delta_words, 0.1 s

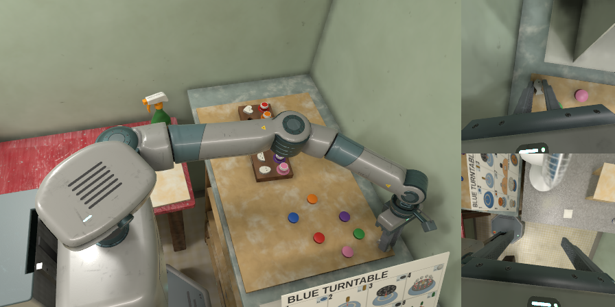R 219 548 -145, 0 100 0, 24 0 -97, 128. L 542 991 402, 12 97 -21, -85 0 -52, 25. Base. Camera 1888, 5 81 59, 100 -6 0

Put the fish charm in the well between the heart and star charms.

R right 0 tipaway 0 L left 3 up 6 away 4 ccw 1 close 6 B500500500
